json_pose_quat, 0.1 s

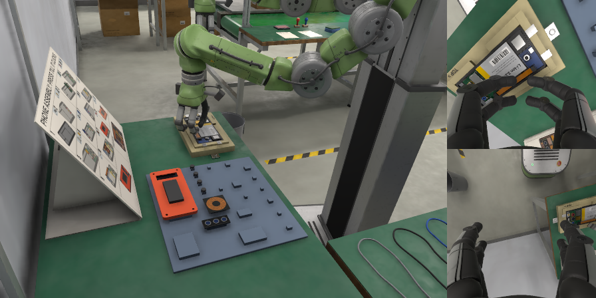R 472 -241 213, 0 0 -100, 0 100 0, 126, tips 18 -74 147, 18 74 147, -18 74 147, -18 -74 147. L 524 66 39, 0 -2 -100, 43 90 -2, 15, tips 18 16 131, 18 -15 130, -18 -15 131, -18 15 131. Camera 558 938 537, -12 -83 -54, -99 12 5
{"right": {"position": [0.472, -0.241, 0.213], "rotation": [0.001, 0.000, -1.000, 0.000], "gripper": 0.126, "thumb": [0.018, -0.074, 0.147], "index": [0.018, 0.074, 0.147], "middle": [-0.018, 0.074, 0.147], "ring": [-0.018, -0.074, 0.147]}, "left": {"position": [0.524, 0.066, 0.039], "rotation": [0.003, 0.221, 0.975, -0.010], "gripper": 0.015, "thumb": [0.018, 0.016, 0.131], "index": [0.018, -0.015, 0.130], "middle": [-0.018, -0.015, 0.131], "ring": [-0.018, 0.015, 0.131]}}

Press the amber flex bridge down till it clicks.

{"left": {"position": [0.526, 0.063, 0.038], "rotation": [0.004, 0.140, 0.990, -0.006], "thumb": [0.018, 0.015, 0.131]}}
